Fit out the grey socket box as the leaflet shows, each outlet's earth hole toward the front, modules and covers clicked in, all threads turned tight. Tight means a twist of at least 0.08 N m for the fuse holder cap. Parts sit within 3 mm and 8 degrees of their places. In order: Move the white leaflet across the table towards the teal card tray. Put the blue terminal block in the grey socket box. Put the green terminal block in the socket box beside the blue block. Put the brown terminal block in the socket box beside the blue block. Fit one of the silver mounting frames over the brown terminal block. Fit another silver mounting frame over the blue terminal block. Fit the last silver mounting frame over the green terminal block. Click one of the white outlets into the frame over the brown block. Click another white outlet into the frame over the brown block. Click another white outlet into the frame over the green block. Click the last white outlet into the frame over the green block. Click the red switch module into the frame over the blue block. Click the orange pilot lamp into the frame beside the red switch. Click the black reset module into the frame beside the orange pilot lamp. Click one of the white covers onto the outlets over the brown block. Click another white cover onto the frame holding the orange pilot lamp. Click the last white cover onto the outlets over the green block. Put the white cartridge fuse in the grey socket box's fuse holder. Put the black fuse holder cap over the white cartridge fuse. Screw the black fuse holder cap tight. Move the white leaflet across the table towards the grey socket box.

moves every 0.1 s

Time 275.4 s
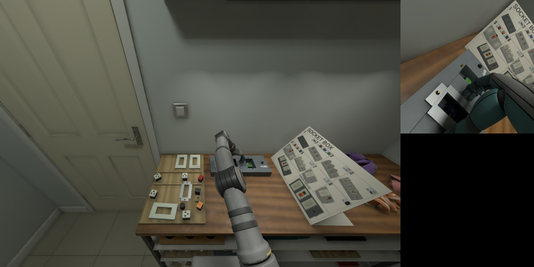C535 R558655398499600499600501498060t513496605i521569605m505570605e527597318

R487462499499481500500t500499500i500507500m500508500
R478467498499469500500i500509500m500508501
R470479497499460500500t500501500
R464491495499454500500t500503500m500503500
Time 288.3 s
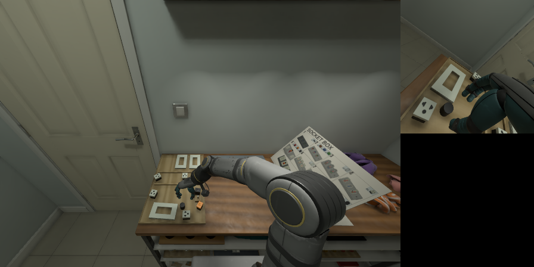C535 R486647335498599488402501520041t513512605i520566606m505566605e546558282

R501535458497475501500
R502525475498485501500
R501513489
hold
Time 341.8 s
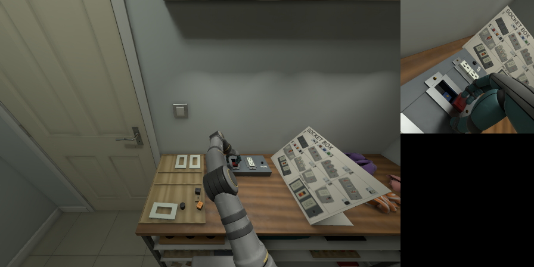C535 R551652393502600501600498501035t513514604i520563606m505561605e518591313

R501512501m500507502
R501513501m500508502
R500514501
R500515500m501509503
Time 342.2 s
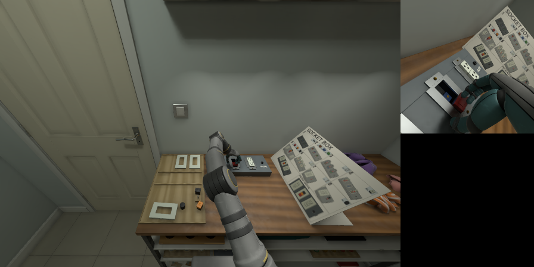C535 R551652394502600501600498501035t513514604i520564605m505562604e518592314

R500515500m501509503
hold
Ri499499499m500509504
hold
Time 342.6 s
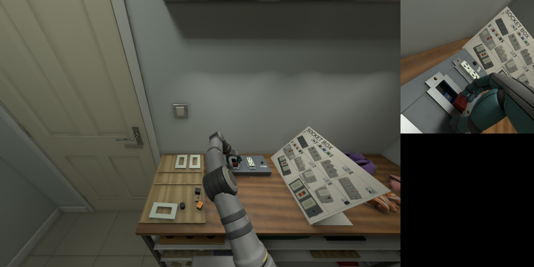C535 R551652394503600501600497501037t513514604i520565606m506565603e518592314

hold
R500505500m499506505
R499499500
R496498499i500500501m499505505
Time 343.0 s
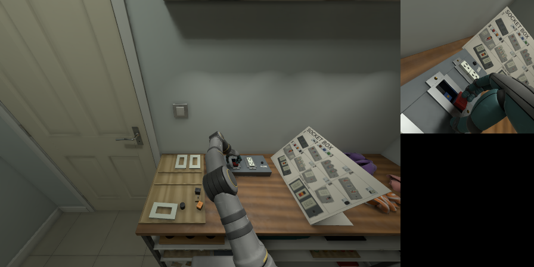C535 R551652393502600500600498501037t513514604i520563605m506566606e518592313

R494499498
R495503498m499503502
R497506499m499500501
R499509500m499497500
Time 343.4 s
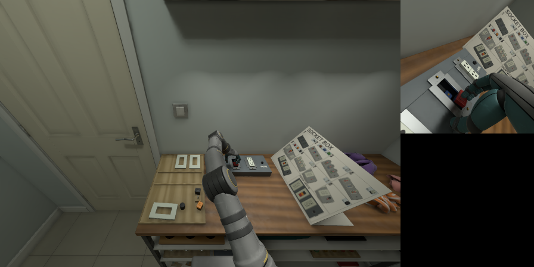C535 R549651393502600501600498501040t513514604i520563606m506571608e517591312

R499511500m499495499
R499511500m499494499
R499512500m499493499
R498512500m499492499
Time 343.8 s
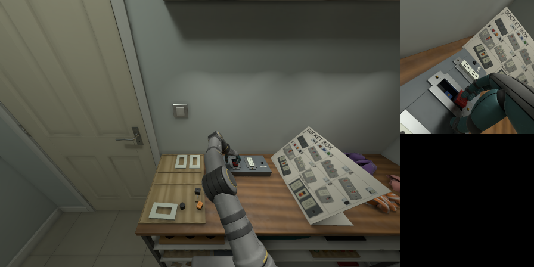C535 R549652393503600501600497501039t513514604i520563606m506570606e517592313

R498513501m499491499
R497514501499500503500m499490500
R497515500m499489500
R498514500m499492501
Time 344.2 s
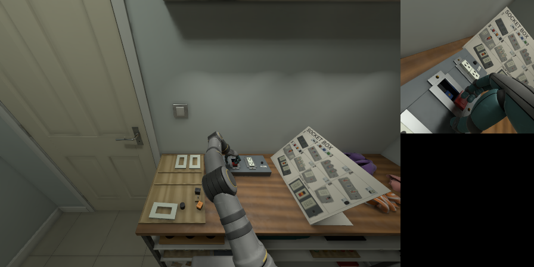C535 R549652393503600501600497501036t513514604i519562605m505564604e517592314

Ri501502500
Ri501503500m500494502
Ri501503500m500497502
Rm500499503
R498512500i500504501m500500503
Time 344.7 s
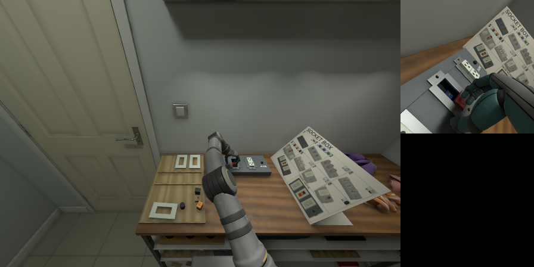C535 R550652393503600501600497501033t513515604i520562604m505559604e517592314

R498506500m500502503
R499499500
R503498500i500504501m500503503
R508499499m500503502
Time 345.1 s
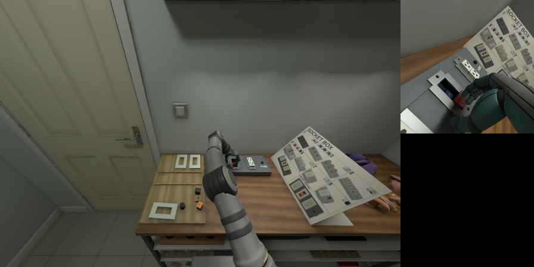C535 R550651393501600500600499501035t513515604i520566606m505560606e517591313

R509502499i500499500m500504502
R507504500i500498500m501505501
R504506500i500498499
R503508501m501506500
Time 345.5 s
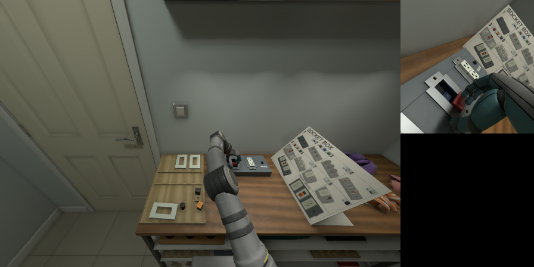C535 R551652393501600500600499501034t513515604i520564605m505559605e518591313

R502509501i500499500m500507501
R502510501m500508501
R501510501m500509501
R500511501i499497500
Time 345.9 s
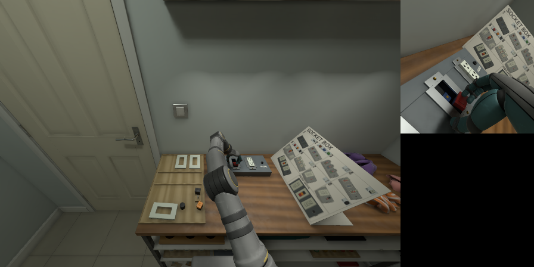C535 R552652393502600500600498501037t513515604i520566605m505563604e518591314

R499512501m501507502
R500514500i499495500m501507503
hold
Ri499494500
Rm501508504
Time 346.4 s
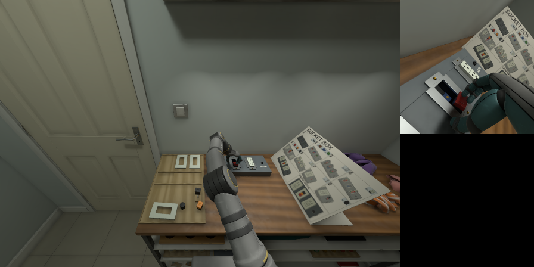C535 R552652393503600501600497501037t513515604i520566606m505562604e518592314

Ri499494500
Ri499493499
R499513501i499494499m501510504
R499511501m501511504
R499507501m501512504
R499502501
R501498501m501512504
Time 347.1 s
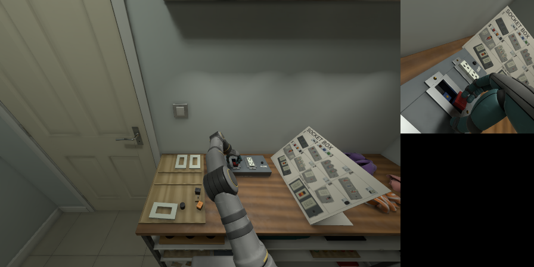C535 R551652393502600500600498501035t513515604i520562605m506564605e518592314

R505496501497500502500i499499500m501511504
R511496501494499502500i500503501
R514497501491499501500i501504501m500503501
R514498501490499501500m499495498
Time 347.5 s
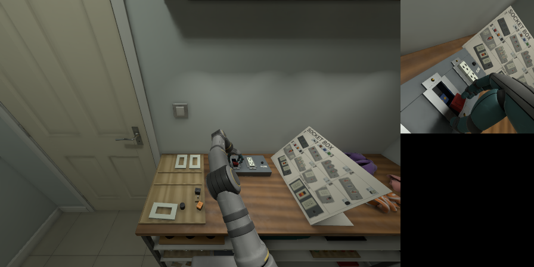C535 R554651393501600494600500501041t513515604i519563605m506575609e521593315

R510500501m499491497
R506500500496500500500i500501500m499492497
hold
hold
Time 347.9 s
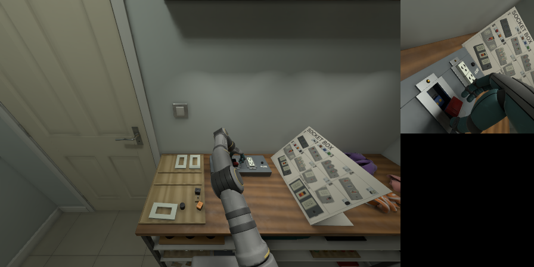C535 R556651393500599488600500502038t513514604i520564606m505566605e524596317

Rm500499500
R501500500500500501500
R501501501499500502500
R502501502499499504500
R504504504497499507500
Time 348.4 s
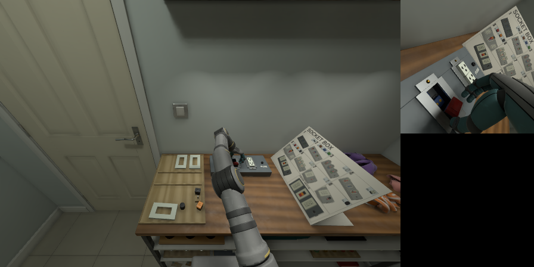C535 R556651393499599487600501502037t513514604i520564606m505565605e525596318

R505505505496499510500
R505507504496499510500
R504507503497499509500
R502508500
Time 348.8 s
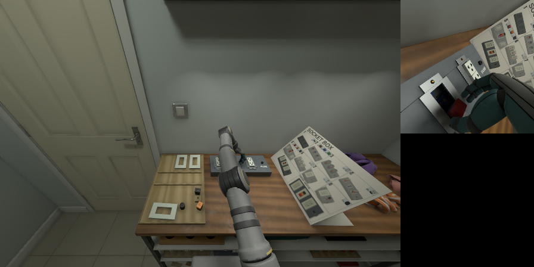C535 R557653394490598483599511503037t513514604i520564606m505565605e531600320

R501508499
hold
hold
hold
Rt500502500i500497500m500497500
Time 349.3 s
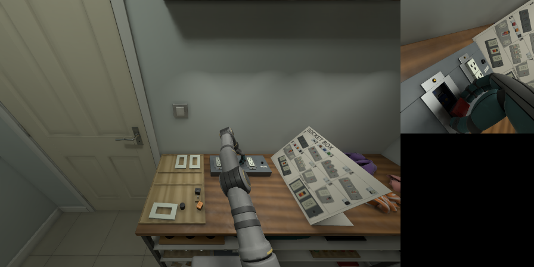C535 R557654394487598482599514503037t513514604i520564605m505565605e532600321

Rt500505500i500495500m500495500
Rm500495500
Rt499504500i500494500m500495500
Rt499499500i500495500m500495500
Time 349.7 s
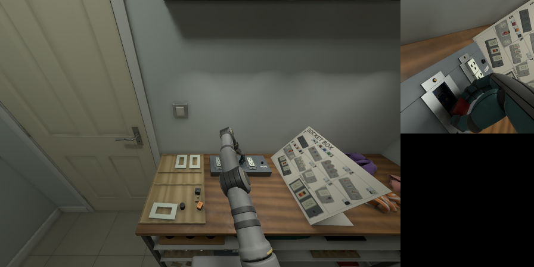C535 R557655394487598482599514503029t513518605i520559605m505559605e532600321

Ri500494500m500495500
Rt500504499i500498499m500499499
Rt501513498i499496499m500497499
Rt502520495i499494498m500494497
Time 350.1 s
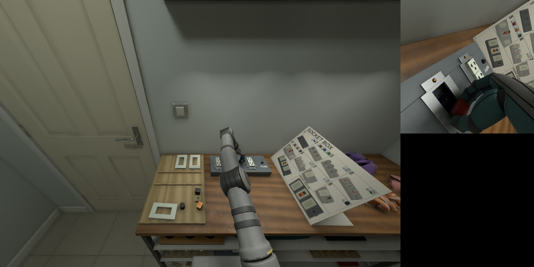C535 R557655394487597482599514503026t513518604i520557605m505557605e532600321

R500501500t502520495i499492498m500492497
Rt502520495i499490498m500491497
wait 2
Ri499490497
hold
R500501500501500500500
R500501499502500499500
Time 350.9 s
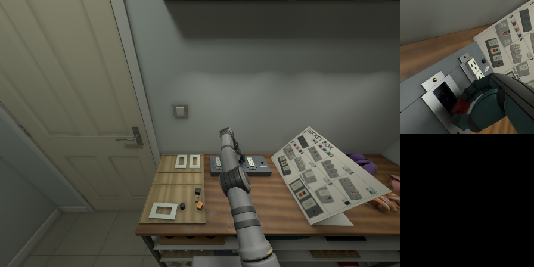C535 R557655394487598482599514503024t513519605i520557605m506557605e532600321

R500500498505501498500
R499500497508501497500
R499499496511502496500
R499499495513502495500
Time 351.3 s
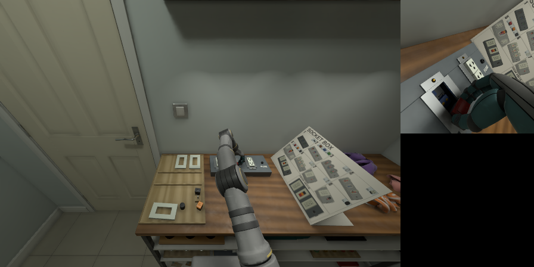C535 R557655393489599490599511503024t513520605i520557605m506557605e527594317

R499498495514502494500e474480482
R498498495514502494500
R498499496513502495500
R499499496511502495500
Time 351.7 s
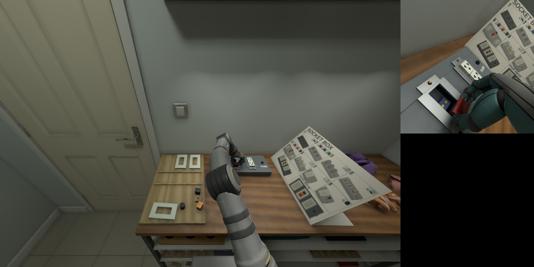C535 R557654393496600507600504502024t513520605i520557605m506557605e519588311

R499499497508502497500
R500499498505501497500
hold
hold
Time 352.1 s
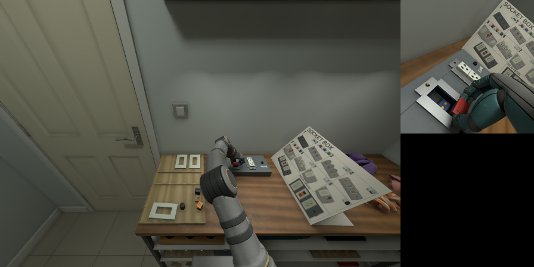C535 R556654392500599514600500500024t513520605i520557605m506557605e515586309

R500499500501500500500
hold
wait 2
R501500500t502523493i499489497m499489496
R500501500t503532487i498484495m499485494
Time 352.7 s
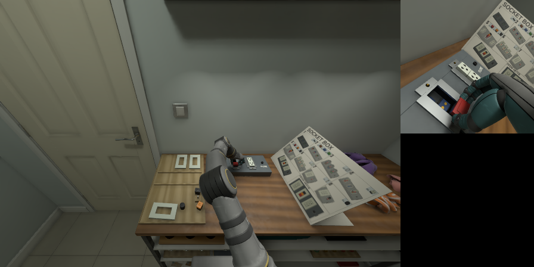C535 R556654392500599515600500500024t513520605i520557605m506557605e515586308

R500502499t504534485i498483494m499484493
R500503499t504535485i497482494m499483493
R501504500
R501504500
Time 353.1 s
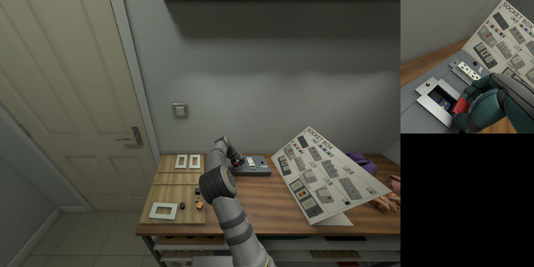C535 R556654392500599516600500501023t513521604i520557605m506557605e515586308

R501505500
R500506500
R500507500
R500507499
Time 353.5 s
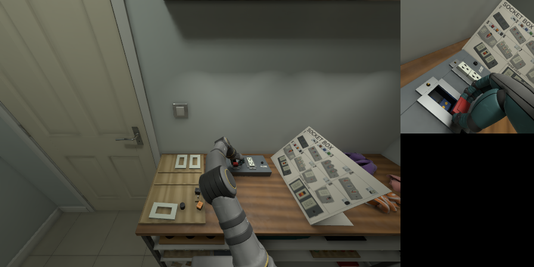C535 R556655392500599516600500501023t514521604i520557605m506557605e515586309

R501507499
hold
hold
Rt504540479i497477491m498479490
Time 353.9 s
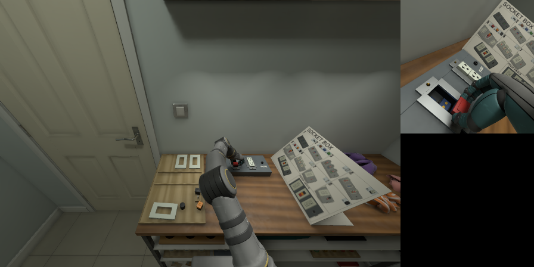C535 R556655392500599516600500501023t514521604i520557605m506557605e515586309

R500506498t504541478m498478490
R500507498i498476491
Rt504541478
R500508498
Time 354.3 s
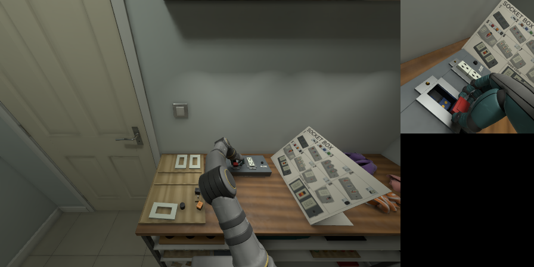C535 R556655392500599516600500501023t514521604i524556605m505557605e515586309

hold
R500508499
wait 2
R500509499
R500510499
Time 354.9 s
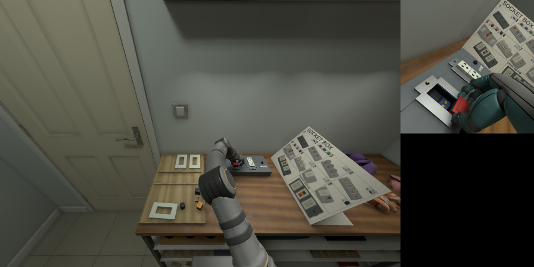C535 R556655392500599516600500500023t514520604i525556605m505556605e515586309

hold
R500511499
hold
hold
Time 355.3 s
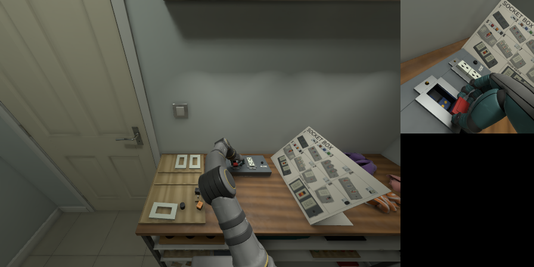C535 R557656392500599516600500501023t514519605i525555605m505556604e514586309

hold
R500507499t503535485i493484494m499484494
R500504499t501513497i497495498m500494498
R500502499t500499500i501500500m500500501
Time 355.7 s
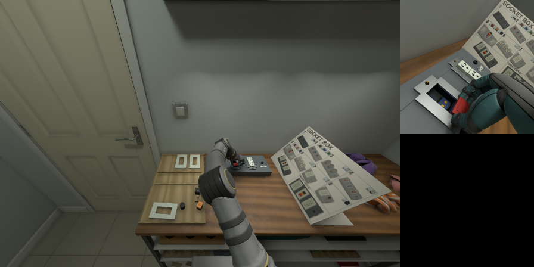C535 R557655392500599516600500501024t514519605i523556605m506556604e514586308

R500500499t500499500i502501500m500501500
R500499500t500499500i502501500m500502500
R500498500t500499500i501502500m500503500
R500494500t500495499i500506499m499506500
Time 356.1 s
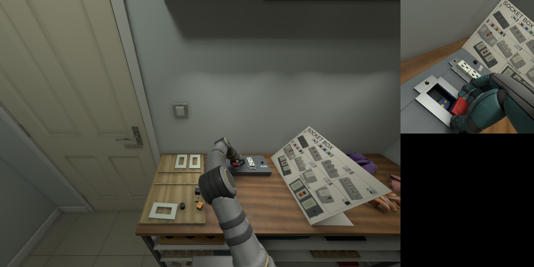C535 R556655391500599515600500501029t514517605i526558605m506559605e515586308

R500490500t499495499i497508499m499508500
R500487500t499498500i496506500m500505501
R499488500498500500500i496502501m500501501
R493491501494500500500t499502501
